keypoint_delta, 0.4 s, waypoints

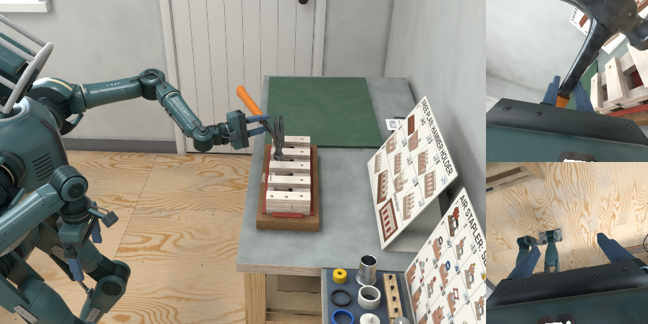R -380 858 886, 0 100 0, -11 0 -99, 110. L 49 838 1439, 93 -3 37, 10 98 -15, 27. Base. Camera 1899, -2 56 83, 100 3 0

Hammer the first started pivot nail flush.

R498499500500500499500500499 L498456479497497498506551492 B500500500
